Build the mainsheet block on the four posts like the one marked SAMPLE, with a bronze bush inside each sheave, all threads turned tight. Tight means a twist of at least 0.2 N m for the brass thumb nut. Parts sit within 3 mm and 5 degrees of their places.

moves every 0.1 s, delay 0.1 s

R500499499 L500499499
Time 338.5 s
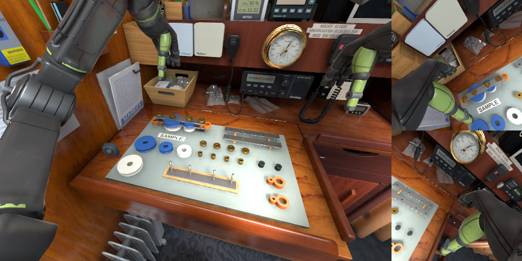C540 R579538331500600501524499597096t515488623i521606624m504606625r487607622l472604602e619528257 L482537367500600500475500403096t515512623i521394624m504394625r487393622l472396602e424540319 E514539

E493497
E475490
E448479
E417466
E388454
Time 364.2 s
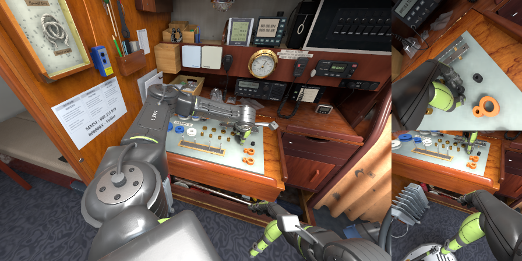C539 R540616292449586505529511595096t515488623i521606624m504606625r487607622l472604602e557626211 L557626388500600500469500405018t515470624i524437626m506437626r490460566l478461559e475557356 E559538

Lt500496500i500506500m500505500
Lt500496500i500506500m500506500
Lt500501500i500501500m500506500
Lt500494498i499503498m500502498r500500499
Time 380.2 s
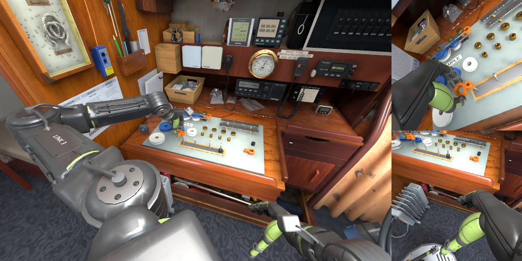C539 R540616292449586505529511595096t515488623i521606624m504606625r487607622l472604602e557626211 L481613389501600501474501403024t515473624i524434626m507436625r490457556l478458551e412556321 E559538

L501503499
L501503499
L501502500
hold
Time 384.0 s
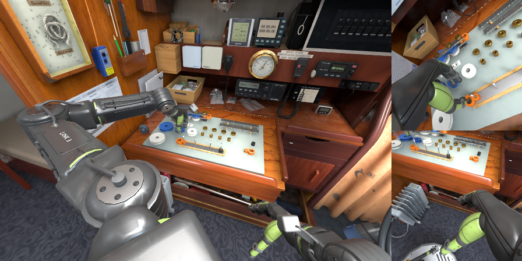C539 R540616292449586506529511595096t515488623i521606624m504606625r487607622l472604602e557626212 L490609393501600500471501404029t515475625i524432626m507431625r490460566l479461559e420556331 E559538

L545513521t500493498i499504499m500503499r500499498l500500499
L538521517500501500500t500497499i500502499m500502499r500500499l500499500
L528524512t499500500i500500499m500502500
L515522506i500499500m500500501r500500501l500500501
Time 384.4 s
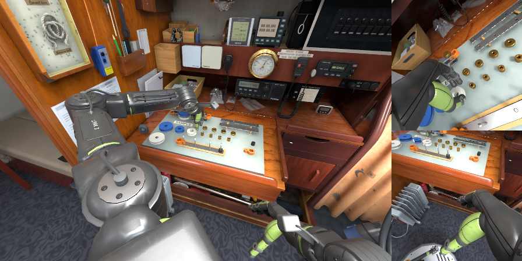C539 R540616292449586505529511595096t515488623i521606624m504606625r487607622l472604602e557626211 L508616402501600500470500405021t516470623i524435625m507434624r490460565l479461559e434556343 E559538

L505515501
L501506499
hold
hold
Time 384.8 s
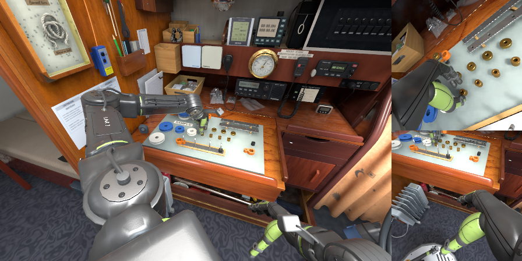C539 R540616292449586505529511595096t515488623i521606624m504606625r487607622l472604602e557626211 L511621403501600500470500405024t515473624i523434625m507433625r490460566l479461560e436556344 E559538

hold
hold
hold
L499498499
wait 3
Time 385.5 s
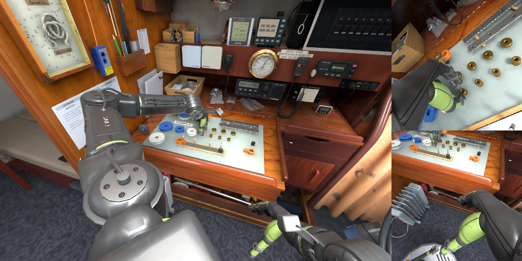C539 R540616292449586505529511595096t515488623i521606624m504606625r487607622l472604602e557626211 L510621403501600500470500405024t515473624i523434625m507433625r490460566l479461560e436556344 E559538

L500502499
L500506500
L500510500
L500511499
hold
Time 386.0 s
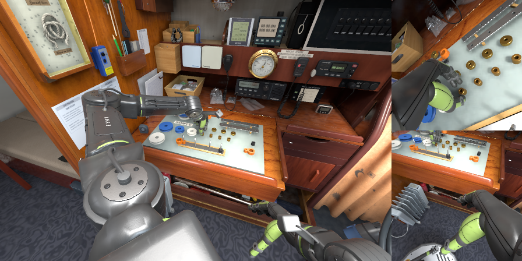C539 R540616292449586505529511595096t515488623i521606624m504606625r487607622l472604602e557626211 L510625403501600500470500405024t515473624i523434625m507433625r490460566l479461560e436556345 E559538

L500501499
L500499499
Lt500495500i500504500m500505500
hold
Lt500495500i500504500m500506500
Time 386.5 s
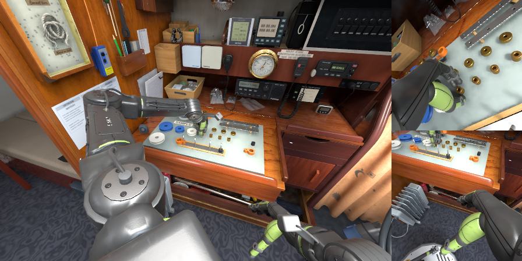C539 R540616292449586505529511595096t515488623i521606624m504606625r487607622l472604602e557626211 L510626403501600500470500405020t515471624i523436625m507436626r490460566l479461560e436557345 E559538

Lt500496500i500504500m500506500
Lt500496500i500504500m500506500
Lt500496500i500504500m500506500
Lt500501500i500504500m500501499
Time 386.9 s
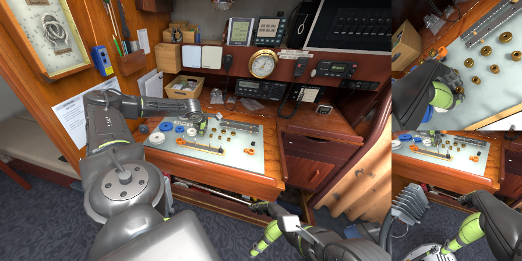C539 R540616292449586505529511595096t515488623i521606624m504606625r487607622l472604602e557626211 L510626403501600500470500405011t515467625i524440625m507442626r490460566l479461560e436557345 E559538

Lt500496499i500501500m500502499
Lt501490497i499502499m499504498r500500498l500500498
Lt502485495i499504498m499506497r500500497l501500497
hold
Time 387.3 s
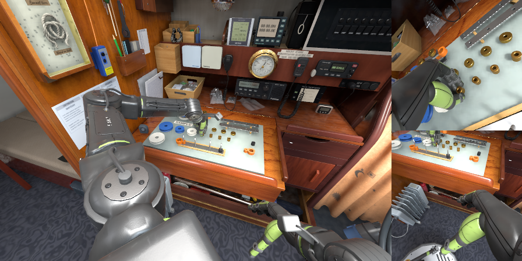C539 R540616292449586505529511595096t515488623i521606624m504606625r487607622l472604602e557626211 L510626403501600500470500405009t515466624i523441625m506443625r490460565l479461559e436557345 E559538

Li499507497m500506497r500500497l501499497
Lt501489497i498509497m500504499r500500497
Lt500490497m500503499l500500498
Lr500500497l500500498
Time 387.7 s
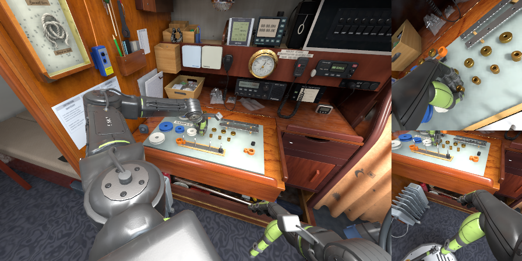C539 R540616292449586505529511595096t515488623i521606624m504606625r487607622l472604602e557626211 L510626403501600500470500405006t515464624i524440625m506446624r490460561l479460555e436557345 E559538

L500494499
L500486499m500502499r500499497l500499498
L499475496
L497466492
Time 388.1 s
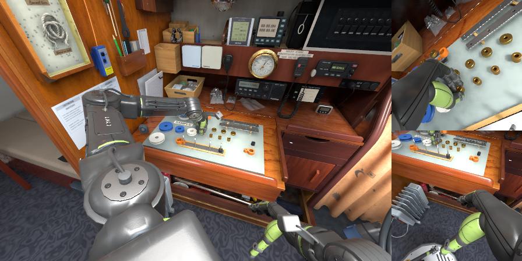C539 R540616291449586505529511595096t515488623i521606624m504606625r487607622l472604602e557626211 L510622403501600500470500405006t515464624i523440625m506446624r490459558l479460553e435556344 E559538

L493464482i499509497r499499498l500499498
L487469470
Re500499501 L483480463e474503480
L482491462
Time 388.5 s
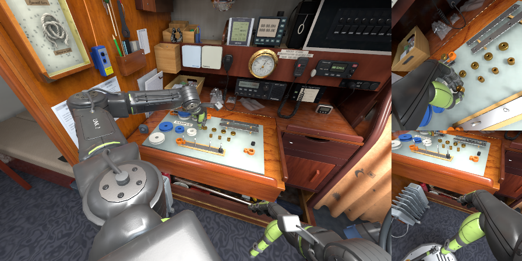C539 R540616292449586505529511595096t515488623i521606624m504606625r487607622l472604602e557626211 L506609394501600501470501405005t514464624i524440625m506446624r490458556l478459551e426556337 E559538

L486501468i498509497r500498499
L491508478
L496509488
hold
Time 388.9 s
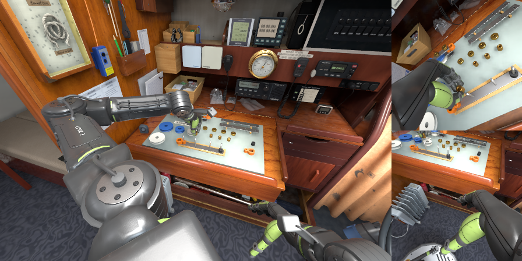C539 R540616292449586505529511595096t515488623i521606624m504606625r487607622l472604602e557626211 L500610382501600500470501405005t514464624i524441625m506446624r490457556l478459551e420556332 E559538

hold
hold
L501499499500501501500
hold
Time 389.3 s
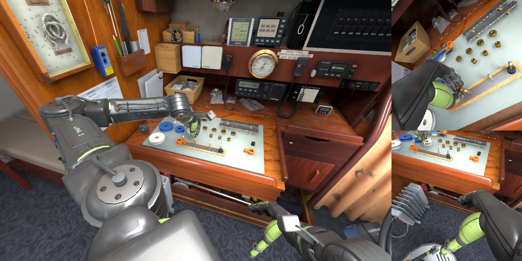C539 R540616292449586505529511595096t515488623i521606624m504606625r487607622l472604602e557626211 L500611382501600500470500405005t514464624i524441625m506446624r490457556l478459551e420556331 E559538

hold
L501500500
L501501500t502489497i498510497m500502500
L501503499
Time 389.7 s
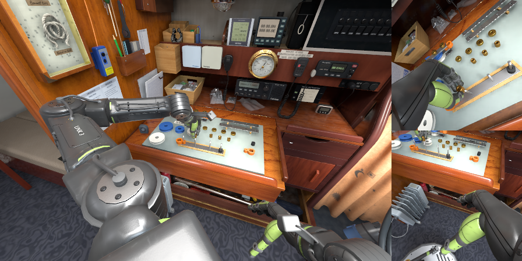C539 R540616292449586505529511595096t515488623i521606624m504606625r487607622l472604602e557626211 L500612382500600500469500405006t514464624i524441625m506446625r490457556l478459551e421556332 E559538

L500503499
L500503499
L500503499
L500504499
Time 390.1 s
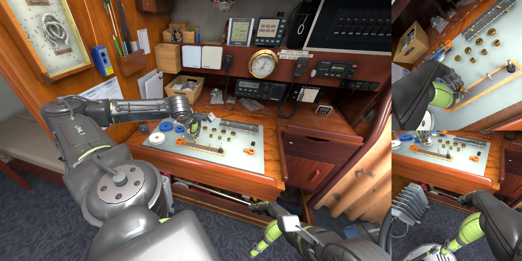C539 R540616292449586505529511595096t515488623i521606624m504606625r487607622l472604602e557626211 L500613382500600500469500405005t514464624i524441626m506445625r490457556l478459551e421556332 E559538

hold
hold
hold
L501505499
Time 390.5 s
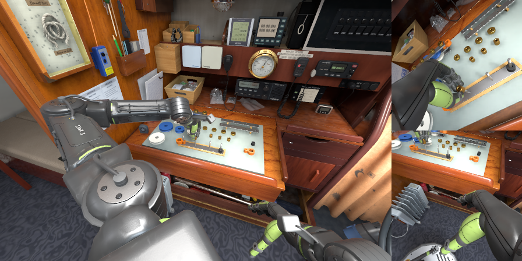C539 R540616292449586505529511595096t515488623i521606624m504606625r487607622l472604602e557626211 L500614382500600500469500405005t514464624i524441626m506445625r490457556l478459551e421556332 E559538

L501511499t503489497i497510496
L500517499
L500519499
L501517499
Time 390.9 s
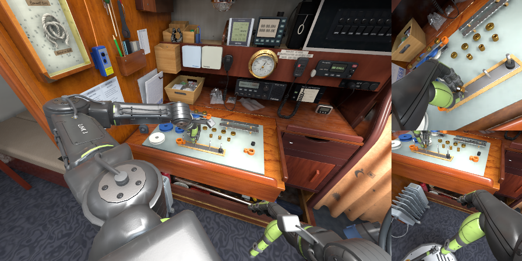C539 R540616292449586505529511595096t515488623i521606624m504606625r487607622l472604602e557626211 L500621382500600500469500405006t515464624i523441625m506446625r490457556l478459551e422555333 E559538

L501512499
L500506499
hold
hold
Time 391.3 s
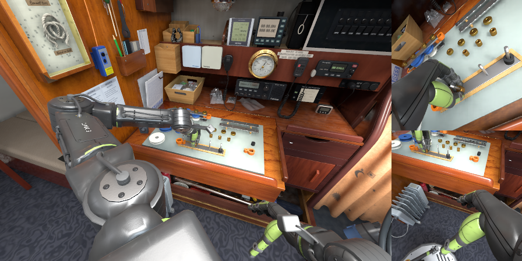C539 R540616292449586505529511595096t515488623i521606624m504606625r487607622l472604602e557626211 L500625382500600500469500405006t515464624i523441625m506446625r490457556l478459551e422555334 E559538

L501499499
Lt502491497i499508497m500500499
Lt501497499i500503499m500501500
Lt500501500i500499500m500499500
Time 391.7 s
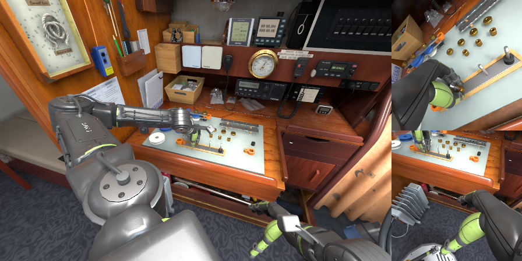C539 R540616292449586505529511595096t515488623i521606624m504606625r487607622l472604602e557626211 L500625382500600500469500405006t515464624i524440625m506446625r490457556l478459551e423555334 E559538

Lt500503500i499497500m500497500
Lt500505500i500495500m500494500
Lt500509500i500491500m500487500r500502504l500500503
Lt500506500i500494500l500501503
